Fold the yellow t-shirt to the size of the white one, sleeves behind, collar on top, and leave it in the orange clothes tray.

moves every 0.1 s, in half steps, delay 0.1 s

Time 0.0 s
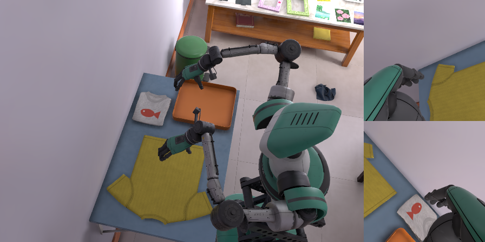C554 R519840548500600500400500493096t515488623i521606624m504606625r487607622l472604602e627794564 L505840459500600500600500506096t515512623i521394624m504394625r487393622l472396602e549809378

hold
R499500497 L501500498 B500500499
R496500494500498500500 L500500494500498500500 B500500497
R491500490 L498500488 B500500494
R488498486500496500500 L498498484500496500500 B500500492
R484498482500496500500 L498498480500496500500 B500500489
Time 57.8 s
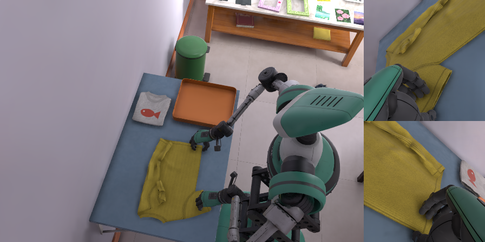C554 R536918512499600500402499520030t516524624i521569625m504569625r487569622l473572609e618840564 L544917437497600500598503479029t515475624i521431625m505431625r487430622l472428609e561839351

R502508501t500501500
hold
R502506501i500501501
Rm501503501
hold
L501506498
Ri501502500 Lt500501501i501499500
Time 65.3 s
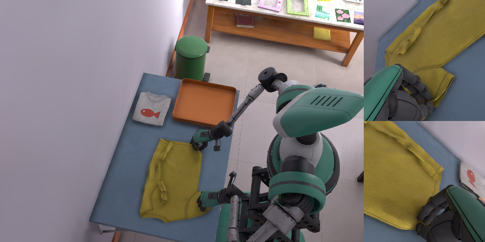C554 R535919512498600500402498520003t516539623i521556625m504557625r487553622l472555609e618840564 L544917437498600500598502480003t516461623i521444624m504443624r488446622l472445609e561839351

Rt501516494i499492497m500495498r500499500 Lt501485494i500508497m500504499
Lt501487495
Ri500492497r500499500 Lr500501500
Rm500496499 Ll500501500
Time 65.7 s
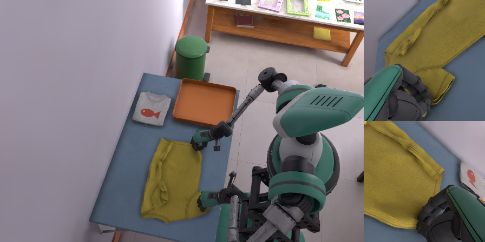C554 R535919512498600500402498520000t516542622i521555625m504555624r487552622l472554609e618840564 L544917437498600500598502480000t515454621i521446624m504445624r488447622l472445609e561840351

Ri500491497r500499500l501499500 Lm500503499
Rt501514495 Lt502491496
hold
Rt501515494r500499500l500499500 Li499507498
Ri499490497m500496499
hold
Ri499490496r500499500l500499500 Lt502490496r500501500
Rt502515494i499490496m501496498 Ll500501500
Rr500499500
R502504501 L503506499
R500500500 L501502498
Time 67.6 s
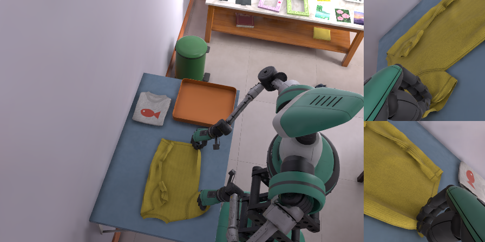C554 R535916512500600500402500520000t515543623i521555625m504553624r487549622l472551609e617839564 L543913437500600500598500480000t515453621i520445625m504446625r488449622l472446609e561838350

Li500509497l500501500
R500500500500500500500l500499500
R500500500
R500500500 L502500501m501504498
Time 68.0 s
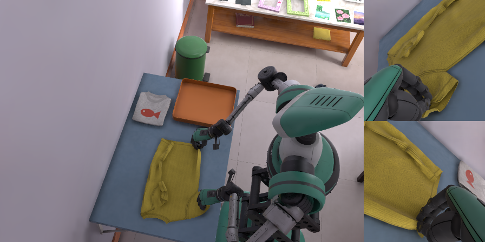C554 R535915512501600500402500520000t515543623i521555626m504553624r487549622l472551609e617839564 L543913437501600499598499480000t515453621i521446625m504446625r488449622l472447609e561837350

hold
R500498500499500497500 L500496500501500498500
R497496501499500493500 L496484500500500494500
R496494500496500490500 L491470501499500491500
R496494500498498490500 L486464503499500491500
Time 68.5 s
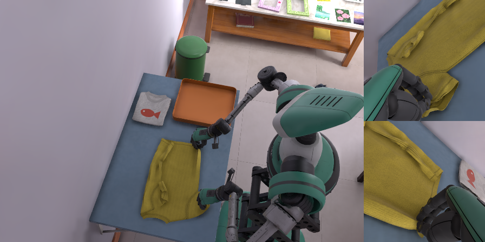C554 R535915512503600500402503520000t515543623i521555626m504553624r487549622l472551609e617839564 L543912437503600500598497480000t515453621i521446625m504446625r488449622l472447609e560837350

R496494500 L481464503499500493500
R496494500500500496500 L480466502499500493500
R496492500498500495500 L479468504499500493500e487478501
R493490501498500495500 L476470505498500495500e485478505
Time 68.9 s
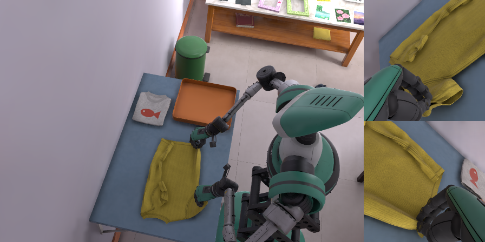C554 R534914512508600498402509520000t515543623i521555626m504553624r487549622l472551609e615838564 L539904438509600499598491480000t515453621i521446625m504446625r488449622l472447609e559833349

R492490503499500493500 L474472506498500495500
R493490501499500493500 L472474505499500493500
R491490501498500495500 L467476506500500494500
R490490502500500496500 L467478506500500496500
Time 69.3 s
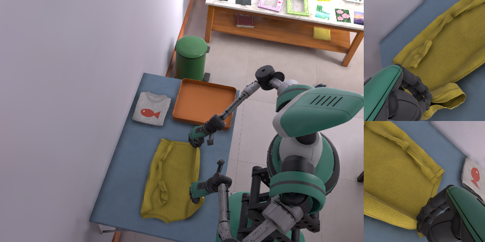C554 R533912512513599497403513520000t515543623i521555626m504553624r487549622l472551609e613837564 L534898439513599497597486480000t515453621i521446625m504446625r488449622l472447609e556829350

R490492502500500494500 L465478505498500495500
R490494502499500493500m500496498 L465482505499500493500
R488494502498500495500 L463484506500500494500
R488494502498500495500 L462486508500500496500
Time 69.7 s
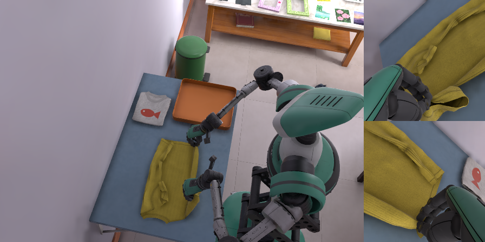C554 R531910513517598496404518520000t515543623i521555626m504553624r487549622l472551609e611837563 L527894440518598497596482480000t515453621i521446625m504446625r488449622l472447609e554827352

R490496502500500494500 L460488507498500495500
R490496502500500494500t502516494 L460492507498500495500
R488496503499500493500 L460494507500500494500e484490517
R488498503498500495500r500499500 L459496509500500494500
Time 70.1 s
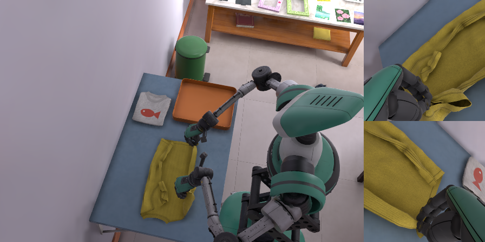C554 R529910513522598496404522519000t515543623i521555626m504553624r487549622l472551609e608837563 L518892441522598496595478480000t515453621i521446625m504446625r488449622l472447609e551826355

R488498502498500495500i499488495m500495498 L458498506498500495500
R488498503500500496500 L460500507498500495500
R488500502500500494500 L460504507500500496500
R490502502499500493500t502516493 L462508508500500496500
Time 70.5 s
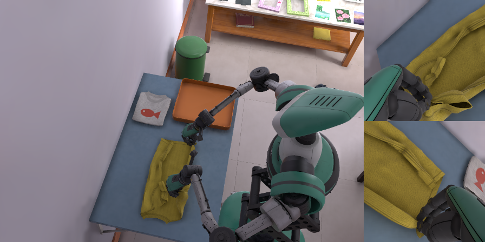C554 R526909514526597495405526519000t515543623i521555626m504552624r487548622l472551609e606837561 L510892443526596495594473480000t515453621i521446625m504446625r488449622l472447609e548825359

R490500502498500495500 L463510506498500495500t502490496
R490502502498500495500 L463512506498500495500
R488504502499500493500 L465514507500500494500
R490504502500500494500 L467516506500500494500r500501500
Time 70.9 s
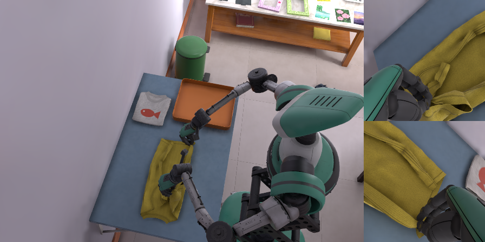C554 R524910514530595493407531519000t515543623i521555626m504552624r487548622l472551609e603838560 L502894444530595494593469481000t515453621i521446625m504445625r488449622l472447609e546826364

R490502502500500496500 L468518504500500496500
R491504501498500495500 L470520505498500495500
R493506501499500493500 L472522504498500495500
R493506501500500494500 L476524505498500495500
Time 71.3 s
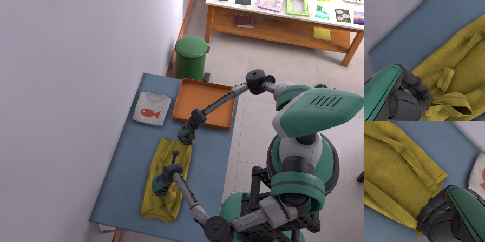C554 R523911515534594492408535519000t515543623i521555626m504552624r487548622l472551609e600838558 L496898446535593493591464481000t515453621i521446625m504445625r488450622l472447609e544827370

R493506501500500496500 L477526503500500496500
R495506502498500495500 L480528502500500496500
R495506502499500493500 L482528501498498495500e496504529
R496508500499500493500 L486528503498500495500
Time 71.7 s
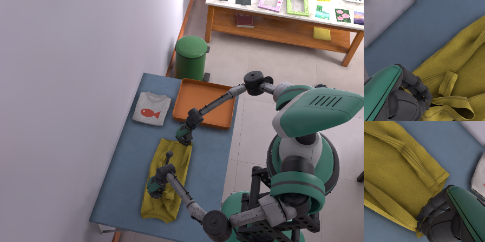C554 R521912515538592492410539518000t515543623i521555626m504552624r487548622l472551609e598839556 L491904446539592492590460481000t515453621i521445625m504445625r488450622l472447609e543830376

R496508500500500496500 L488526503500500496500
L493518501
L497504501
hold
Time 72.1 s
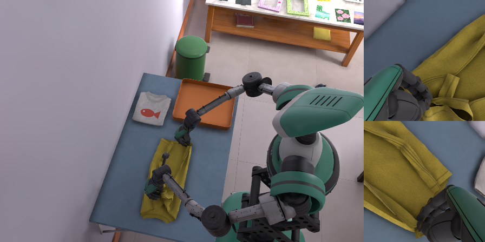C554 R521914515541591491411542518000t515543623i521555626m504552624r487548622l472551609e596839555 L489908447542591492589458481000t515453621i521445625m504445625r488450622l472447609e543831381

hold
hold
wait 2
R497500501499500497500 L498504499499500497500
R497502501498500495500 L496506500
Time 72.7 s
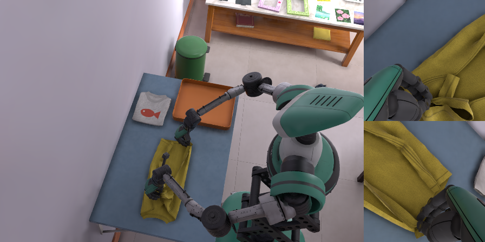C554 R521913515541591491411542518000t515543623i521555626m504552624r487548622l472551609e596839555 L489908447541591492589458481000t515453621i521445625m504445625r488450622l472447609e543831381

R496504500499500493500 L493508501500500496500
R495504502499500493500 L493510501
R496504500499500493500 L494510500499500497500
R496504500500500494500 L496510500497500497500
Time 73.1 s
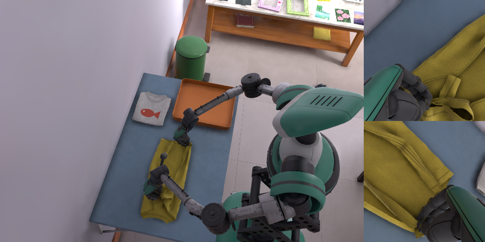C554 R520914515545589490413546518000t515543623i521555626m504552624r487548622l472551609e594839553 L488910447544590491588455482000t515453621i521445625m504445625r488450622l472447609e543832384

R496504500500500496500 L495508502
R496502500500500496500 L493508501499500497500
L496504500
hold
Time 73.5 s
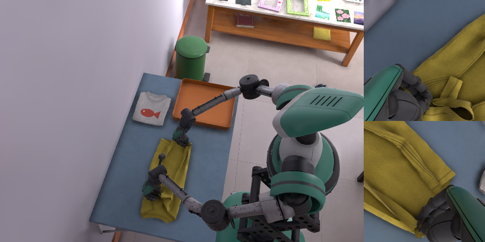C554 R519915515549587490415550518000t515543623i521555626m504552624r487548622l472551609e592840551 L487912447546588490587453482000t515453621i521445625m504445625r488450622l472447609e543832388

R502500501500500500500 L501500498500500500500
hold
hold
R499500502t502514494i500489496m501496499 L499498502t502491496r500499500
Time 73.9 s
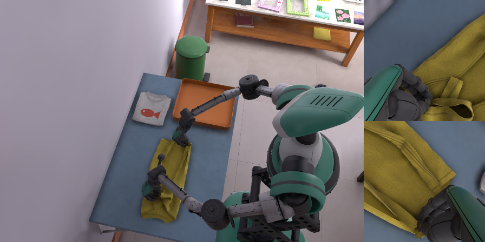C554 R519915515549587490415550517000t515543623i521555626m504552624r487548622l472551609e592840551 L487912447546588490586453482000t515453621i521445625m504445625r488450622l472447609e543833388

R499498502t501505497i500495497m500501499r500505500l499505500 Lt501499499i499503498m500500499r500495500l500496500
Rt500493500i500504499m500508500r500508500l499511501 Lt500511502i500495500m500494500r500492500l500491500
Rt499487502i500508500m500511501r500511500l500513500 L498498499t500517503i500492500m500491500r500488500l500489500
R497498501501500503500t500486502i500508500r500508499l501507499 L496498500502500501500t500516503m500492501
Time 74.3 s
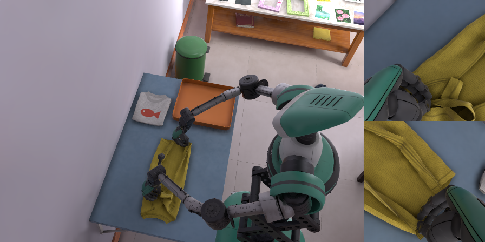C554 R519915515549587490415550517002t515540623i521557625m504557624r487554622l471558610e592840551 L486912447546588490586453482001t515458622i521443625m504442624r488444622l472441609e543832389

R495498502501500507500t500492501i500505501r500508500l501505499 L493498501501500503500t500508502m500496501l500495500
R493498501501500509500t500498500i500501500 L493498501500500504500
R494498500501500509500 L492496503502500505500
R494498500502500510500 L493498501502500505500
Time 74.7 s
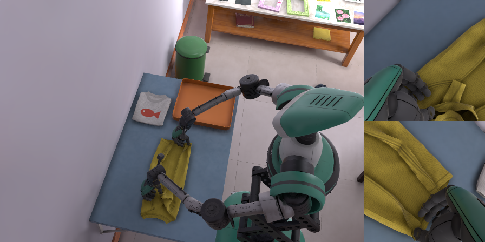C554 R518915516545589490413546518019t515530624i521564625m504563625r487564622l473565609e593840552 L485912447544589491587455482018t515470625i521437625m504436625r488436622l472434609e542832389

R495500502502500510500e505494509 L493498501500500504500
R495500502502500510500 L493498501500500504500
R495498502501500509500 L493498501500500504500
R496498500500500506500 L496498500501500503500
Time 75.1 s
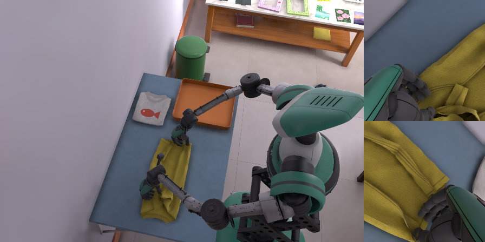C554 R516915516539592492410539519018t515530624i521563625m504563625r487564622l473565609e594839553 L483911448541591492589458482018t515470625i521437625m504436625r488436622l472434609e542832389

hold
hold
hold
R499496497502498501500 L505492498
R496492494501496503500 L512482497499500502500
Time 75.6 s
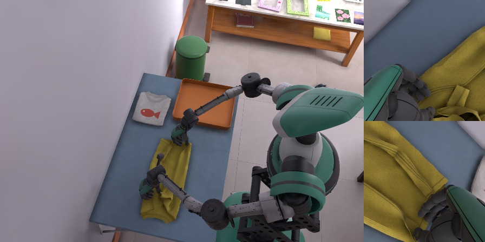C554 R516915516537593492409538518018t515530624i521563625m504563625r487564622l473565609e594839553 L483911448541591492589459481018t515470625i521437625m504436625r488436622l472434609e542832388

R494488493500494504500 L515476495
R492488492500494506500 L518478494
R492488492500494506500 L523486492
R491486492500494506500 L529494493
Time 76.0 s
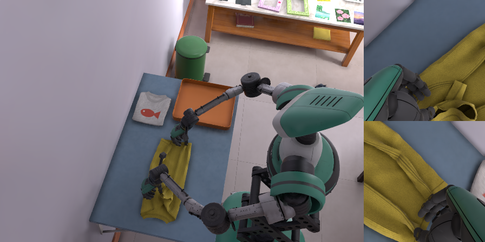C554 R514913515534594494408535515018t515530624i521563625m504563625r487564622l473565609e594839554 L485907447540591492590460482018t515470625i521437625m504436625r488436622l472434609e542831383

R491484492500494506500 L535498493e505494467
R491484490501492507500 L536496491e505492467
R491484490501492507500 L534496491
R489482489501492507500 L534498491
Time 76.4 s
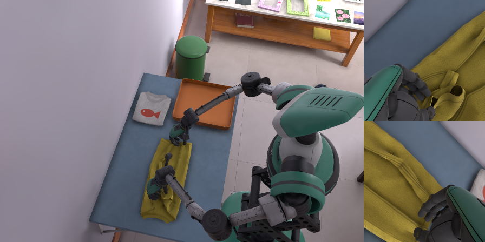C554 R513910514531595495406531511018t515530624i521563625m504563625r487564622l473565609e594838554 L491907446539592492590460482018t515470625i521437625m504436625r488436622l472434609e543830377

R488482488500492506500 L534508491
R488482486499490508500 L529518493
R489482489501490509500 L517520496
R489480489501490509500 L505518498
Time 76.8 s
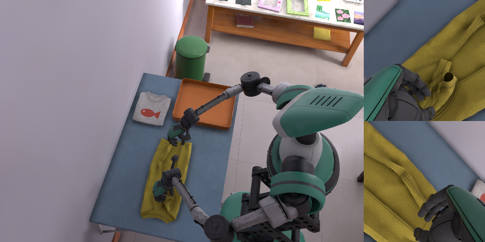C554 R510907511526596497404526506018t515530624i521563625m504563625r487564622l473565609e594837554 L498907444540591492590460482018t515470625i521437625m504436625r488436622l472434609e545831372

R488480488501492509500 L498514499
R488482488501492507500 L500514500
R489482489500492506500 L495510502
R489482489500490506500 L488504502
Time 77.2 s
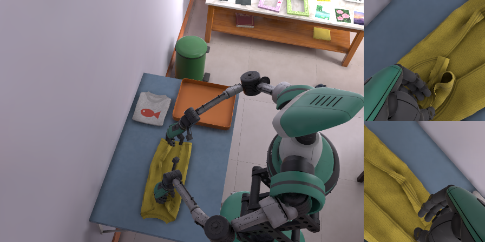C554 R507903509520598500402520498018t515530624i521563625m504563625r487564622l473565609e593837554 L499911443540591492589459482018t515470625i521437625m504436625r488436622l472434609e545832372

R491484490501490509500 L486500503
R491484490501492509500 L486500503
R491486490500494506500 L486500503
R491486492500494504500 L486500503
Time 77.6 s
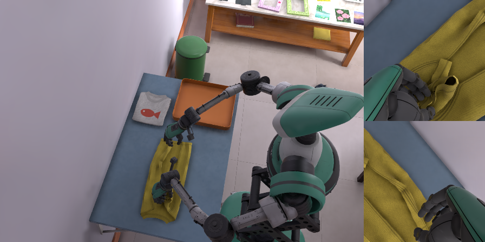C554 R504899507514599501401514492018t515530624i521563625m504563625r487564622l473565609e593836554 L497912444540591492589459481018t515470625i521437625m504436625r488436622l472434609e545833374

R492488492500494504500 L488500503
R492488492500494506500 L486500503
R494490493500494504500 L486500503
R495490496500496504500 L488500503
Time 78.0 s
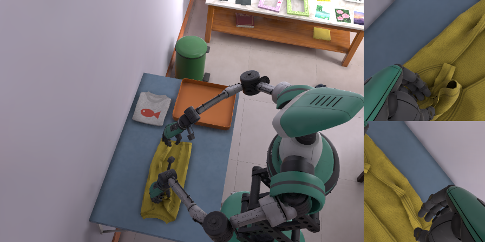C554 R502897505510599501401510488018t515530624i521563625m504563625r487564622l473565609e592836554 L494912444540591492589459481018t515470625i521437625m504436625r488436622l472434609e544833377

R497494497 L492500503
hold
hold
hold
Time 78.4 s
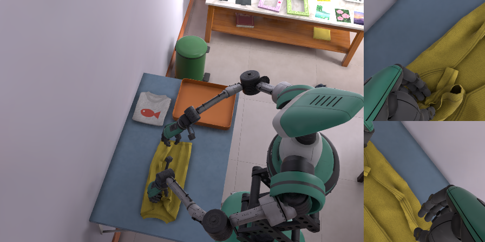C554 R502896504508600502401509486018t515530624i521563625m504563625r487564622l473565609e592836554 L492912445540591492589459481018t515470625i521437625m504436625r488436622l472434609e544833378

hold
L496498500500500504500
L492498503502500510500
L490498504503500512500
L490500502502500510500
L488500503502500510500
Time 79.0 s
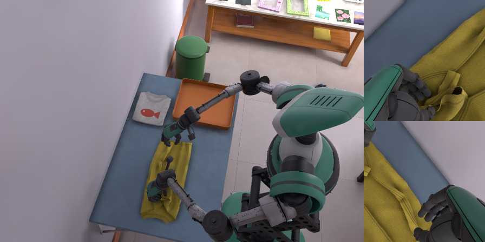C554 R502896504508600502401509486018t515530624i521563625m504563625r487564622l473565609e592836554 L490912445535593493592465481018t515470625i521437625m504436625r488436622l472434609e544833377

L490500504502500510500e499494497
L490500504502500512500
L488498503502500512500
L488498503502498510500
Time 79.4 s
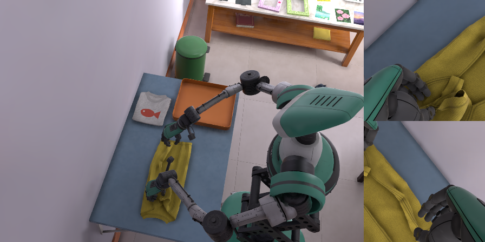C554 R502896504508600502401509486018t515530624i521563625m504563625r487564622l473565609e592835554 L488913446528596494594472480018t515470625i521437625m504436625r488436622l472434609e544832377

L486500503501498507500
L486500503501500507500
L488500503501500507500
L488500503501500507500
